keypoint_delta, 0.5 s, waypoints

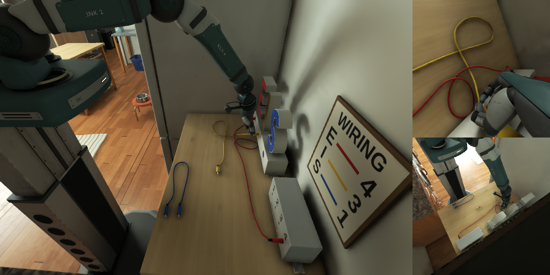R 188 507 651, 33 79 -52, 5 53 85, 0, tips 19 36 106, 19 53 108, 7 45 63. Base. Camera 541, -2 62 79, 100 3 0

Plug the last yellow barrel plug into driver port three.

R496500500503501501503500501t500509495i502489494m500500500 B500500499
